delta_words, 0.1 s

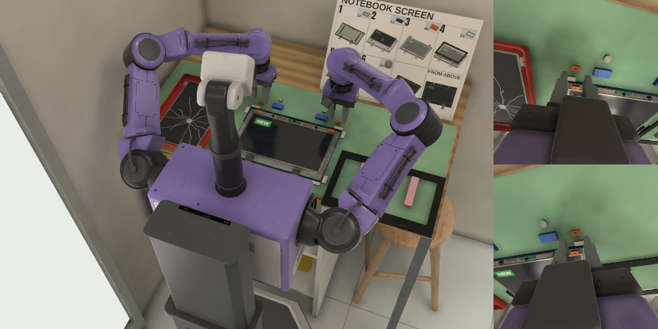R 206 1179 1114, 0 100 -1, 92 0 -39, 30. L -26 1179 1212, 0 100 0, 92 0 -39, 30. Base. Camera 1228, -5 78 62, 100 6 0

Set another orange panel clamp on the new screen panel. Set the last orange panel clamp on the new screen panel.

R right 6 down 8 away 10 tipaway 0 L right 2 down 8 away 10 tipaway 0 B500500500
